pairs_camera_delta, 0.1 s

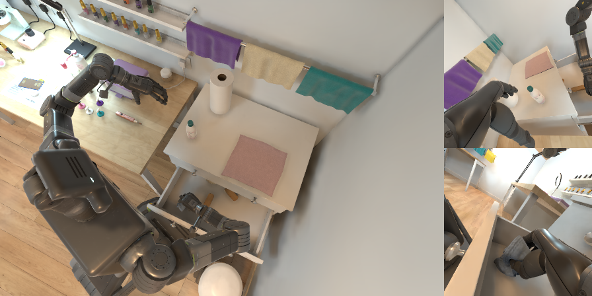R -211 308 1293, -39 22 89, -68 -73 -12, 8, tips 18 38 123, 21 62 126, 4 60 125, -13 56 122, -28 58 109. L -296 -192 982, 13 42 90, -99 0 14, 96, tips 15 12 123, 21 -106 124, 4 -106 125, -13 -107 122, -28 -104 102. Base. Camera 1397, 5 -41 -91

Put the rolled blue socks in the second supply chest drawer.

R: position x=+3 y=+4 z=+5 rotation rx=-0.1 ry=+0.5 rz=-0.5 grip=-8 thumb thumb_x=-2 thumb_y=+10 thumb_z=-4 index index_x=-1 index_y=-9 index_z=-3 middle middle_x=+0 middle_y=-3 middle_z=-1 ring ring_x=+0 ring_y=+0 ring_z=+0 little little_x=+0 little_y=+0 little_z=+0 | L: position x=+0 y=+0 z=+0 rotation rx=+0.1 ry=+0.0 rz=+0.0 | base forward=+0 left=+0 turn_left=+0.0
